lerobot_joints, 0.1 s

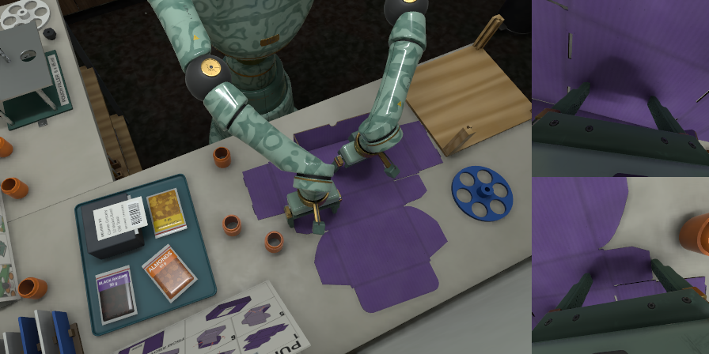R joints 85 6 -99 36 112 -78 60, 648 -113 18, 12 6 -99, -12 -99 -8, 104. L joints 87 2 -105 45 127 -93 70, 556 56 16, -16 0 -99, 0 -100 0, 102. Torso joints 322. Camera 851 -346 907, -36 18 -92, 42 91 1
{"right_j1.pos": 84.6, "right_j2.pos": 5.7, "right_j3.pos": -99.0, "right_j4.pos": 36.0, "right_j5.pos": 111.8, "right_j6.pos": -77.5, "right_j7.pos": 60.4, "right_grip.pos": 95, "left_j1.pos": 86.6, "left_j2.pos": 2.0, "left_j3.pos": -105.5, "left_j4.pos": 45.2, "left_j5.pos": 127.2, "left_j6.pos": -92.7, "left_j7.pos": 70.2, "left_grip.pos": 93, "t1.pos": 321.6}

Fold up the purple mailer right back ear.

{"right_j1.pos": 85.2, "right_j2.pos": 5.4, "right_j3.pos": -97.6, "right_j4.pos": 35.3, "right_j5.pos": 113.6, "right_j6.pos": -79.3, "right_j7.pos": 59.6, "right_grip.pos": 94, "left_j1.pos": 85.4, "left_j2.pos": 0.7, "left_j3.pos": -105.9, "left_j4.pos": 43.0, "left_j5.pos": 127.2, "left_j6.pos": -93.2, "left_j7.pos": 69.4, "left_grip.pos": 94, "t1.pos": 321.0}
